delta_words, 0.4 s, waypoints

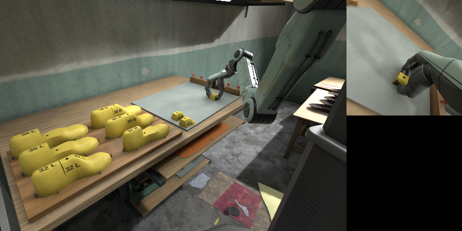R 246 414 996, 2 100 -2, -74 3 68, 34, tips 19 27 148, 31 79 150, 8 82 149, -13 49 79. Base. Camera 444, 1 48 88, 100 -2 0

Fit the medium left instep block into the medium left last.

R up 10 tipaway 0 close 17t502526493i499488497m500488496r500500494 B500500501
